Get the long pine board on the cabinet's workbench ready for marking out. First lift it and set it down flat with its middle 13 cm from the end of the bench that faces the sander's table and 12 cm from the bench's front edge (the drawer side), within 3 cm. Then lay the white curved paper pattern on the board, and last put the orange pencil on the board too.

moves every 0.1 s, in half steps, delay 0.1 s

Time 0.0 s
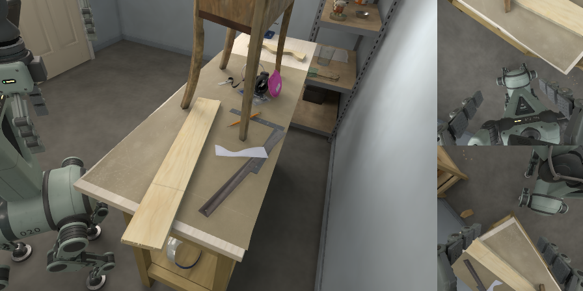C542 R416593356500600500461500592116e365557292 L414573444500600500539500408116e344538485

hold
R511506506500510500500e511498502
R527514515500524500500e526492510
R552524527500546500500e548488518
R574536540500566500500e564480529
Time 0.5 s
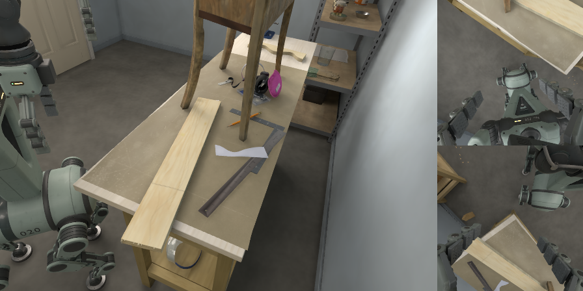C542 R420595358500600500473500596116e367556293 L414573444500600500539500408116e344538485

R588544549500578500500e582482536
R593546553500584498500e592492536
R595546552502586498500e596504538
R595546552502584498500e596512540
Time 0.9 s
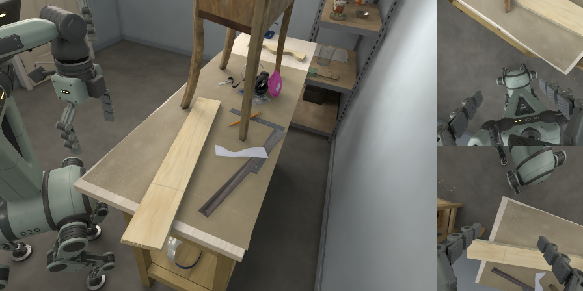C542 R439605369499600499533501594116e385552301 L414573444500600500539500408116e344538485

R595546552502584498500e595518542
R597546552502586498500e593524544
R595546552502586498500e590530547
R595548554501586496500e586538550
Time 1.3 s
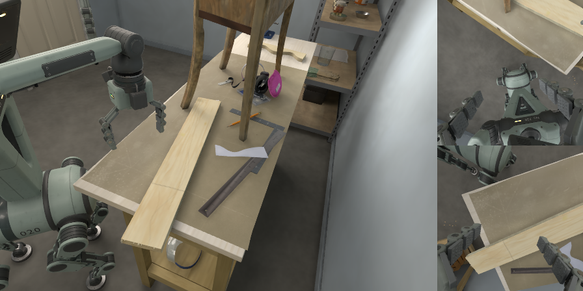C542 R460615380499600499583502555116e406555312 L414573444500600500539500408116e344538485

R595546552501584496500e582544552
R592544551502580498500e573544556
R576536541502568498500e554532551
R554526531502550498500e535522536
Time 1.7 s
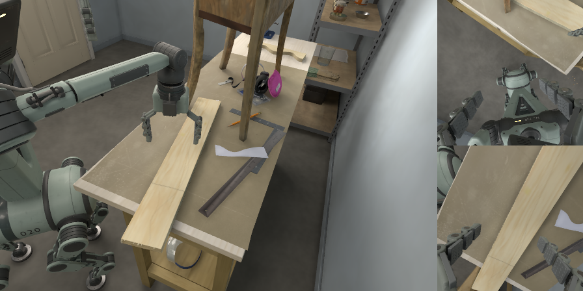C542 R480625391499600499600501497116e424564324 L414573444500600500539500408116e344538485

R529514517502528498500e520514519
R511506506502510498500e507506505
Re500502498
hold
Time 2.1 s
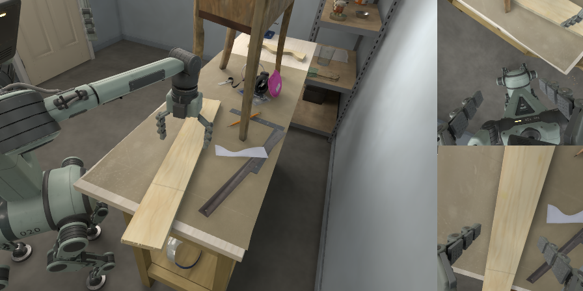C542 R485628394499600500598501479116e430567330 L414573444500600500539500408116e344538485

R500498500
R502510502
R503532504
R505544503500500498500
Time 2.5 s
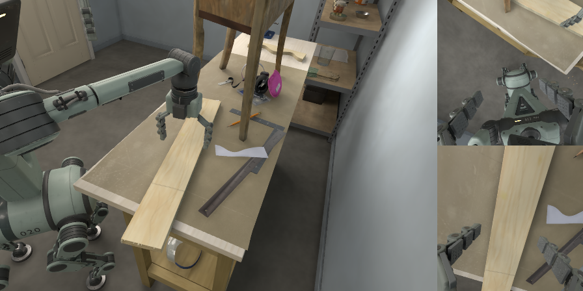C542 R485629394500600500598500479116e430568330 L414573444500600500539500408116e344538485

R505542503
R502528502
hold
hold
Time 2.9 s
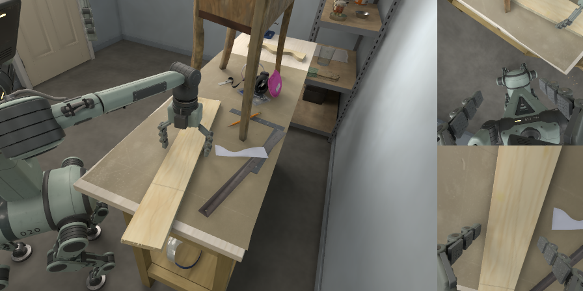C542 R486637395501600500598499479116e431570330 L414573444500600500539500408116e344538485

R500498500500500500460
R500500500500500500460
R500500500500500500460
hold
R500500500500500500460
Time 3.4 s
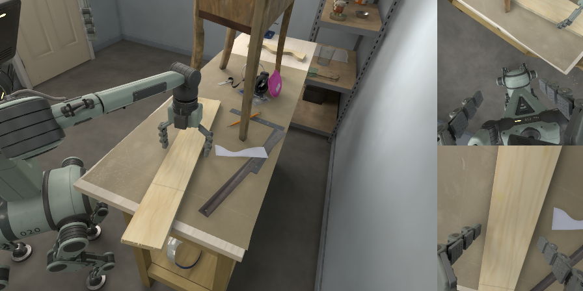C542 R486637395501600500598499479113e431570330 L414573444500600500539500408116e344538485

R500500500500500500466
R500500500
hold
hold
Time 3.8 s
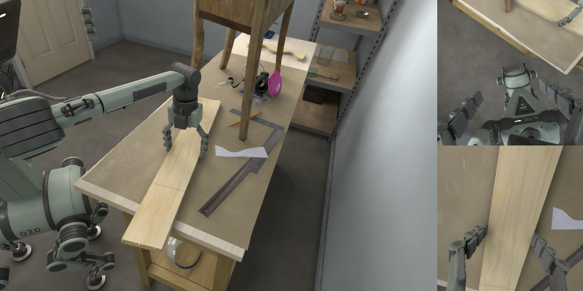C542 R486637395501600500598499479091e431570330 L414573444500600500539500408116e344538485

hold
R495480495500506500500
R489460486500512502500
R473448462502516502500
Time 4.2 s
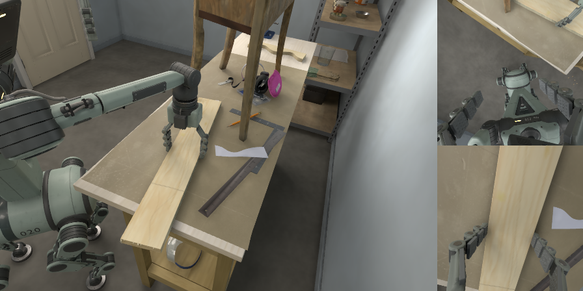C542 R486636394500600500597499477091e431569330 L414573444500600500539500408116e344538485

R457450441500516500500e462492434
R436470434500514500500
R418490441500510502500
R406504464498506502500
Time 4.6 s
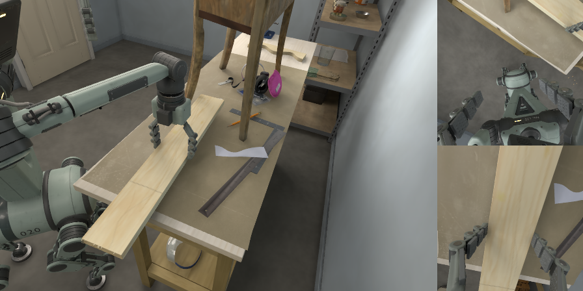C542 R477627384501600501594500465091e423567317 L414573444500600500539500408116e344538485

R406512486
R429526498e484516468
R458538503e498520480
R482536503e505514491
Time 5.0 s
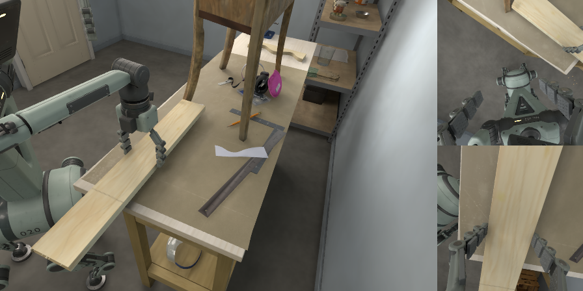C542 R458630379501600500593499462091e415570305 L414573444500600500539500408116e344538485

R494526501e504506497
hold
R500500500
hold
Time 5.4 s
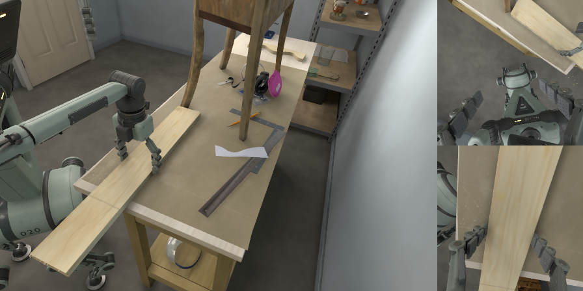C542 R456637379500600500593500463091e416572304 L414573444500600500539500408116e344538485

hold
R500500500500500500525
hold
hold
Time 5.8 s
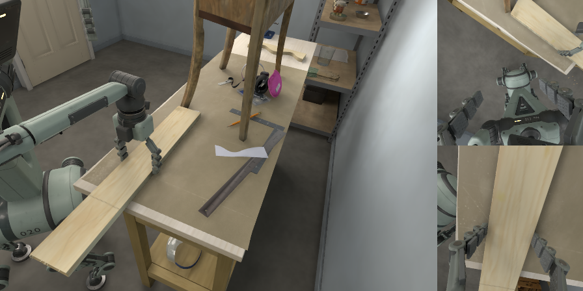C542 R456637379500600500593500463091e416572304 L414573444500600500539500408116e344538485

hold
hold
hold
hold
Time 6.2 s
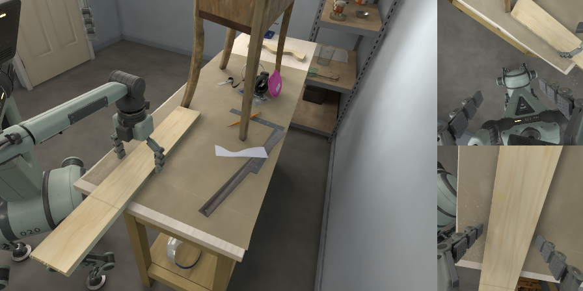C542 R456637379500600500593500463115e416572304 L414573444500600500539500408116e344538485

hold
R500498500
R500480500
R502458502500500498460
R519440507499498492460
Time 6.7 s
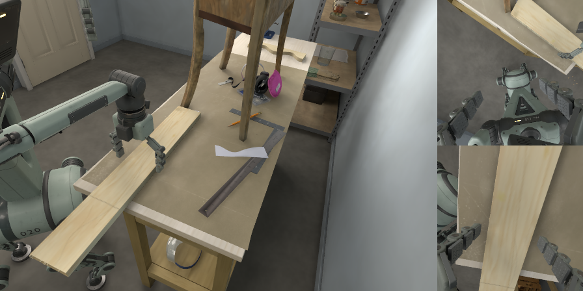C542 R456635379500600500593500463116e416571304 L414573444500600500539500408116e344538485

R543438515498494486460
R571462524496488478500
R591490533495486472460
R600504535494486468460e526490544
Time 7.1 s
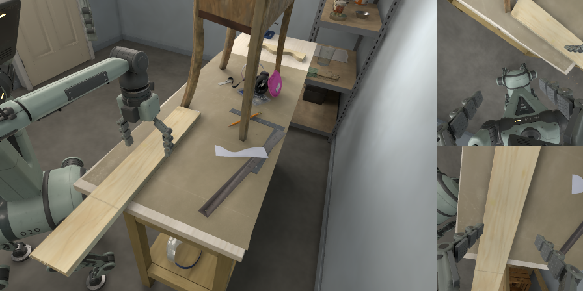C542 R465624382510600499594490467102e416565310 L414573444500600500539500408116e344538485

R602506535494484467460e528496542
R602504535494484465460e523496541
R602504537496484464460e525502538
R604506536496484466460e534520533
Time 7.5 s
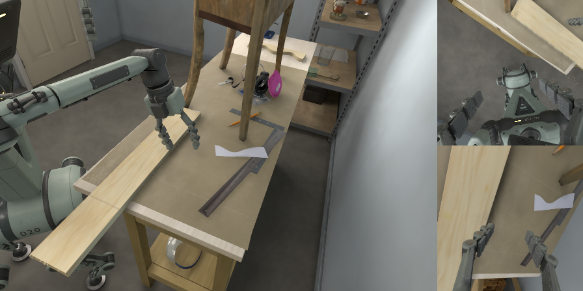C542 R487624390533594496592467479065e421563320 L414573444500600500539500408116e344538485

R604506534496484466460e536524530
R601512531496484466461e530520531
R600516527494484467500e526518532
R597528517495486470500e527524528
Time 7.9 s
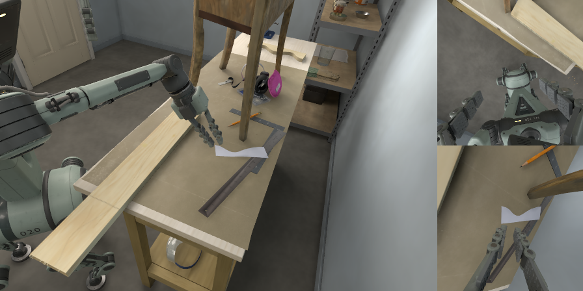C542 R509625397555584498583445491010e429567328 L414573444500600500539500408116e344538485

R585534511498488476500
R564530505499492482500
R541522503500494488500
R518512501
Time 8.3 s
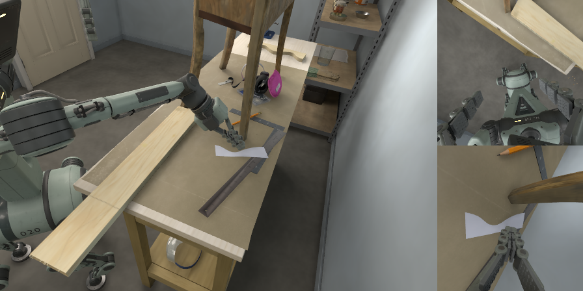C542 R527631400568573500573432500000e434572334 L414573444500600500539500408116e344538485

R506506499
R502502498500500498500
hold
hold
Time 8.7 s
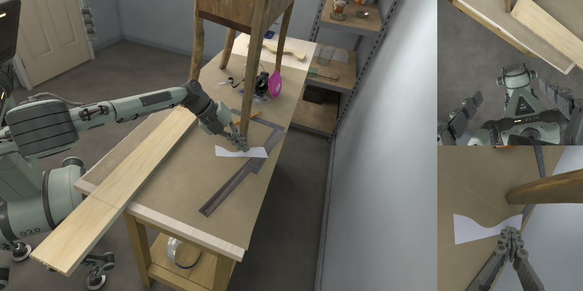C542 R530633400571571501571429501000e435573334 L414573444500600500539500408116e344538485

R498502500
R498514500
R498526498
R498522498
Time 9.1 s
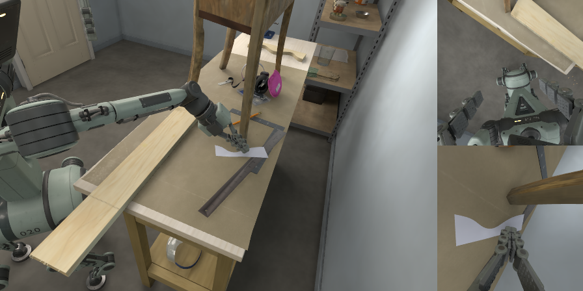C542 R530635400571571501571429501000e435573334 L414573444500600500539500408116e344538485

R500510500
R500504500
R499504496
R495504474500494502500
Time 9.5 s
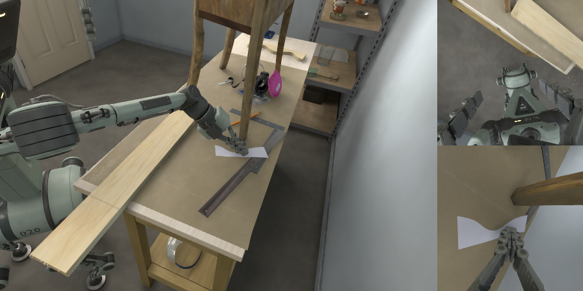C542 R530637400571570501570429501000e435574334 L414573444500600500539500408116e344538485

R489504447498486502500
R471504430498480500500
R452504425500476500500
R438506428500472502500
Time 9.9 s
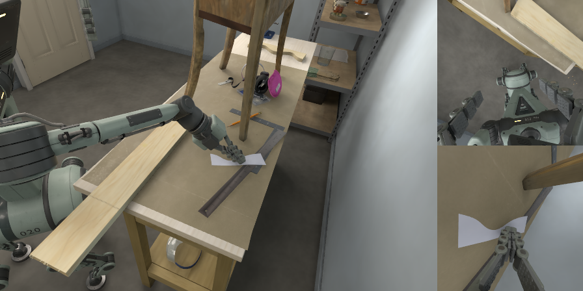C542 R525637389571570509570429509000e431575322 L414573444500600500539500408116e344538485

R433506433500472502500
R429506433498472502500
R429506433498472502500
R429506433498472502500
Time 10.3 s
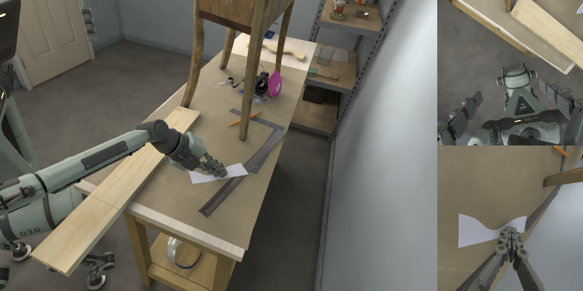C542 R510637374567570524566429524000e417584296 L414573444500600500539500408116e344538485

R430506435498472502500
R430508435498470502500
R432508435498468502500
R432508435498466502500
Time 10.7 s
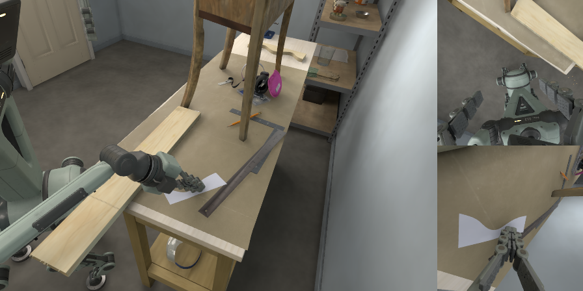C542 R495637360561570538559428537000e402611279 L414573444500600500539500408116e344538485

R432508439499464504500
R444508449497470505500
R458508461496478503500
R476508478496486503500
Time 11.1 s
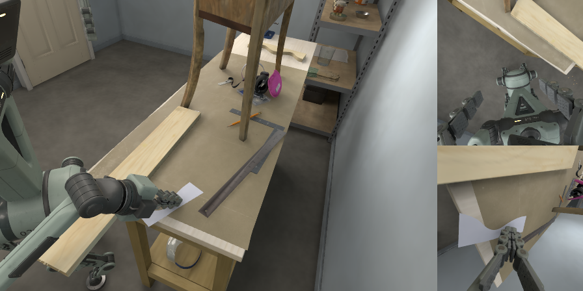C542 R482637348550570551548428550000e393640278 L414573444500600500539500408116e344538485

hold
hold
hold
R492484491502500500500
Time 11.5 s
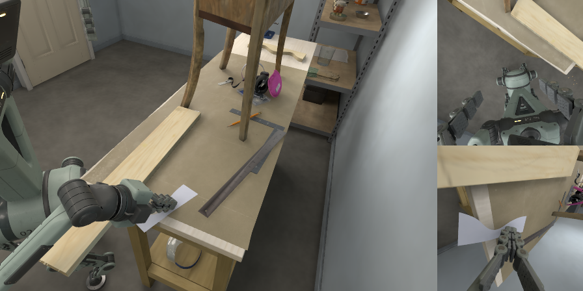C542 R481637346548570553546428552000e392644278 L414573444500600500539500408116e344538485

R482470479506500497540
R464470460509500492540
R447484442511500492540
R439504434511500492540
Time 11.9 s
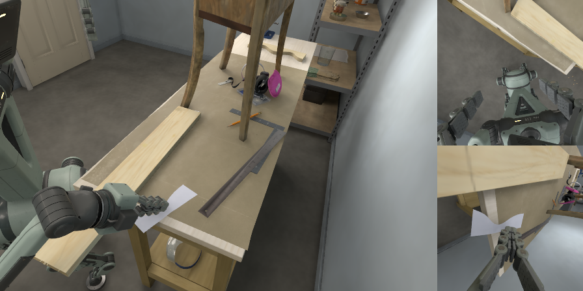C542 R475632340551565556544424548000e389650280 L414573444500600500539500408116e344538485

R442518435509500494540
R454520449506500497535
R469514465504500497500
R485508482
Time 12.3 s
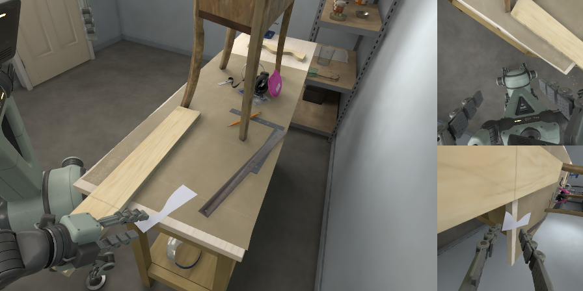C542 R463634327554559560540419543049e380666286 L414573444500600500539500408116e344538485

hold
hold
hold
R504508509500504500500
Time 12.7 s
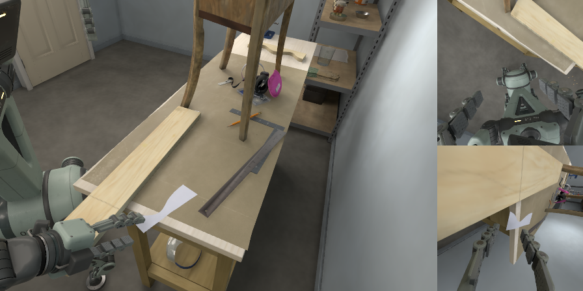C542 R462635326554558560540419543050e379668287 L414573444500600500539500408116e344538485

R510516521500506498500
R517516529500506498500
R524510530502506498500
R523504526
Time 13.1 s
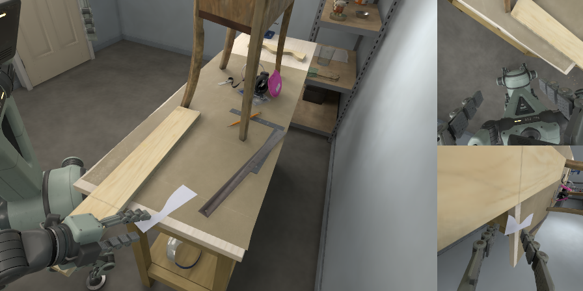C542 R465638331557558558541419541050e378669288 L414573444500600500539500408116e344538485

R517500517
R510500508
hold
hold
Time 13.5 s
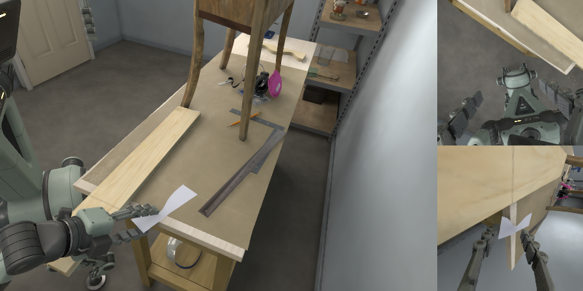C542 R468638334558558558541418541050e380669288 L414573444500600500539500408116e344538485

R500500500500500500460
R500500500500500500460
R500500500500500500460
R500500500500500500460
R500500500500500500462
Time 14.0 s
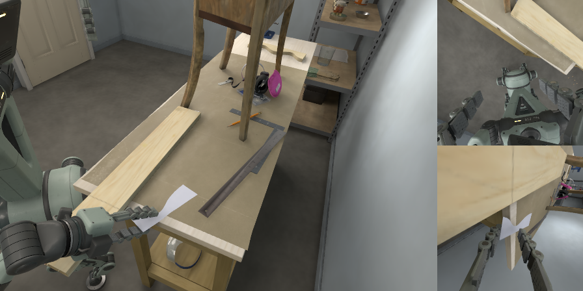C542 R468638334558557558541418541032e380669288 L414573444500600500539500408116e344538485

hold
hold
hold
hold
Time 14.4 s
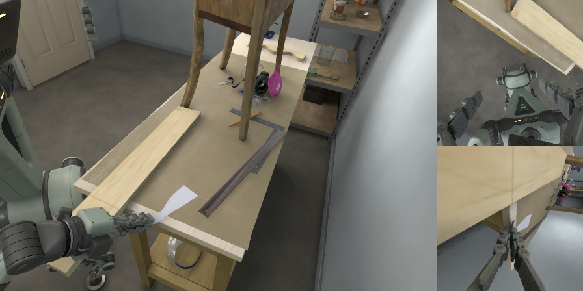C542 R468638334558557558541418541001e380669288 L414573444500600500539500408116e344538485

hold
R500478502
R501452504
R501424508504498497500
R504406513507494495500
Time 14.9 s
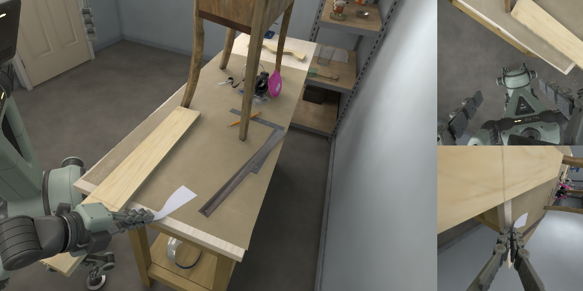C542 R468633335558557558541418541001e382665286 L414573444500600500539500408116e344538485

R507400527512486490500e539444481
R509404539518482485500e532454488
R507414550521478482500
R498428559521476482500
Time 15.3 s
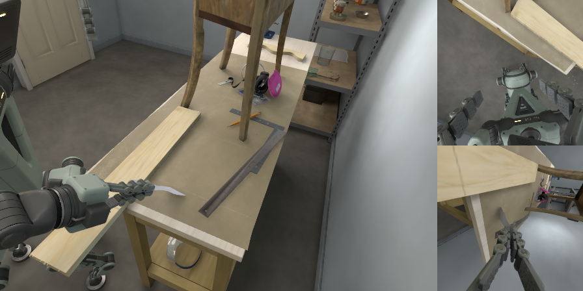C542 R470612340556548567531412537001e391653282 L414573444500600500539500408116e344538485

R479454575516476487500
R459476591509476492500
R448490599506476497500
R444502587502478500500
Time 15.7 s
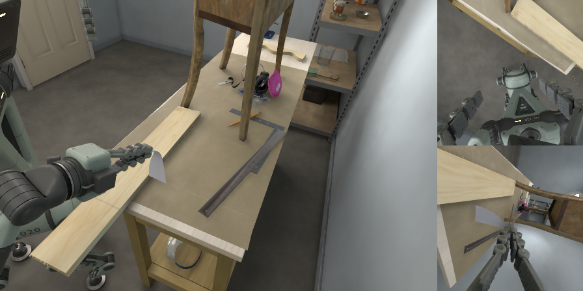C542 R466601356546535581517407531001e396649282 L414573444500600500539500408116e344538485

R444526540494484503500e492510499
R448552491489488506500
R458574457483492507500
R470584444479496508500
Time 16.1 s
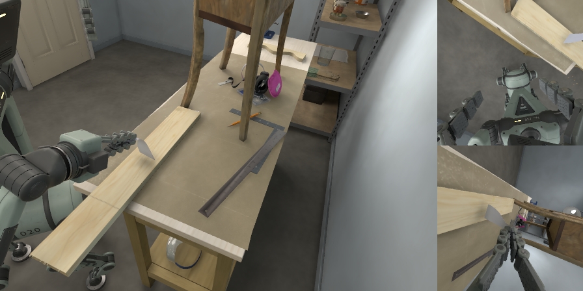C542 R454606366535539585515408536001e394652283 L414573444500600500539500408116e344538485

R479586453477500510500
R485580464479500510500
R492566477485500507500
R496546487491498504500
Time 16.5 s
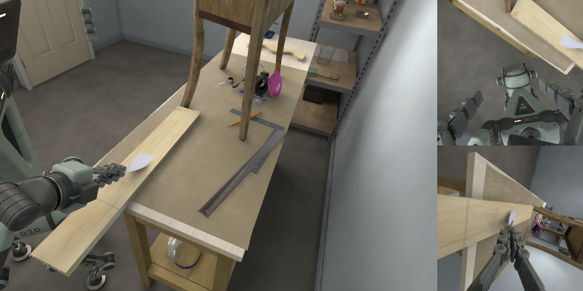C542 R449624356532553579520415549001e388662286 L414573444500600500539500408116e344538485

R497524494
R500508498496500501500
hold
hold
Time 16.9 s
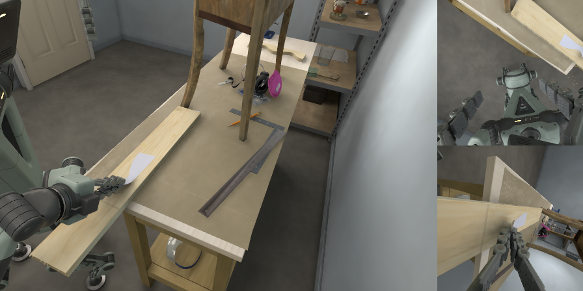C542 R448630354530557576521418553001e385665287 L414573444500600500539500408116e344538485

R500500500500500500513
hold
hold
hold
hold
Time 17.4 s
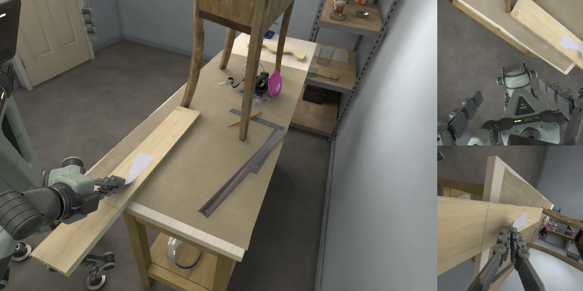C542 R448630354530557576521418553004e385665287 L414573444500600500539500408116e344538485

hold
R499500496
R492500479498500500500
R485494462494500503500
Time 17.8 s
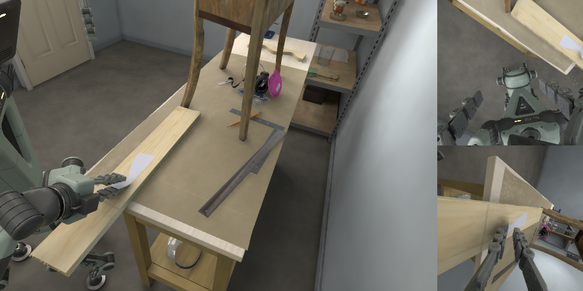C542 R448630354530557576521418553014e385665287 L414573444500600500539500408116e344538485

R485466460495502505500e507468481
R491440473497506507512e519446472
R516442520509522515500e522444476
R542460568521538525500
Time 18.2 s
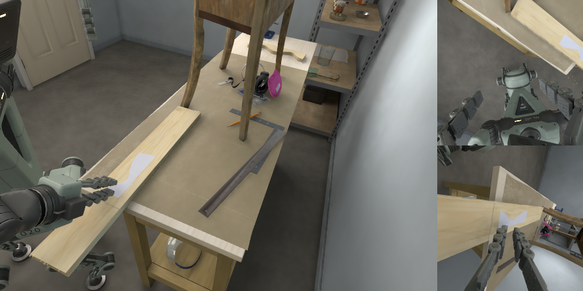C542 R445623346530561574525420555014e387659284 L414573444500600500539500408116e344538485

R557484589528546532500
R557498593532550533500
R558504595532550531500
R558506595532550531500
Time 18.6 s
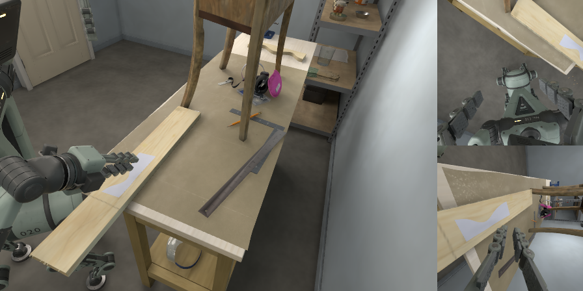C542 R456618363541555573556422527014e391648280 L414573444500600500539500408116e344538485

R559506593532552531500
R557506591532550531500
R552504586532548529500
R549504583529546527500
